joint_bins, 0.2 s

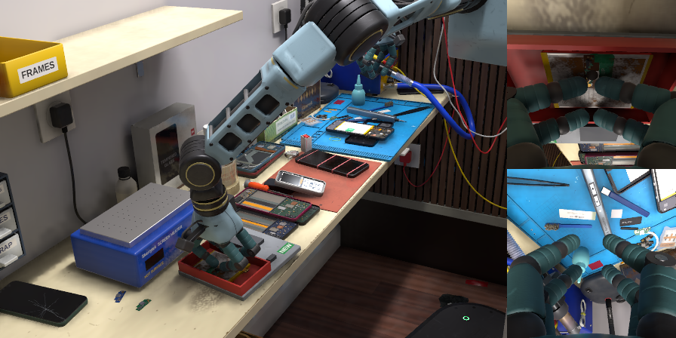R joints 67 42 -80 106 63 -87 -12, 481 -154 133, 17 -5 -99, 26 96 0, 21, tips 19 -19 131, 19 19 131, -19 19 131, -19 -19 132. L joints 71 98 -121 70 -52 52 -39, 221 628 13, 4 -20 -98, 99 15 0, 5, tips 18 10 107, 19 -11 107, -19 -10 108, -19 10 108. Torso joints 695. Base. Camera -528 1255 645, 66 -62 -42, -70 -71 -5

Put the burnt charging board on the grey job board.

128 128 128 128 128 128 128 49 128 128 128 128 128 128 128 128 128 128 128 128 128 128 128 128 128 128 128 45 128 131 129 128 125 129 128 126 128 128 130 128 128 128 128 128
